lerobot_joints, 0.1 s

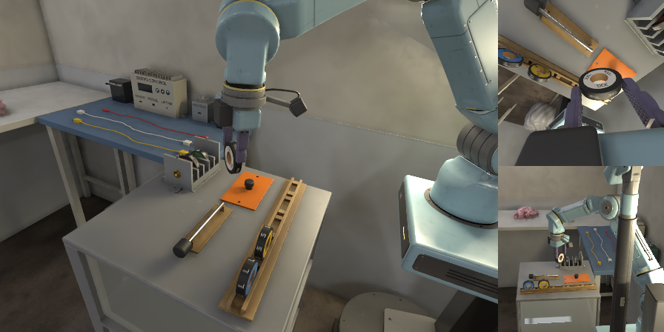R joints -27 38 16 81 -32 75 -24, 521 349 142, 0 0 -100, 75 -66 0, 55. Torso joints 515. Base. Camera 348 728 356, 33 -81 -49, -91 -41 8
{"j1.pos": -27.2, "j2.pos": 37.5, "j3.pos": 16.4, "j4.pos": 80.8, "j5.pos": -32.2, "j6.pos": 74.6, "j7.pos": -24.0, "grip.pos": 77, "t1.pos": 515.3, "forward.pos": 0.0, "left.pos": 0.0, "turn_left.pos": 0.0}

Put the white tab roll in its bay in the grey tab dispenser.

{"j1.pos": -23.4, "j2.pos": 41.3, "j3.pos": 18.7, "j4.pos": 74.2, "j5.pos": -35.8, "j6.pos": 78.7, "j7.pos": -41.3, "grip.pos": 69, "t1.pos": 515.3, "forward.pos": -0.1, "left.pos": 0.0, "turn_left.pos": 0.0}
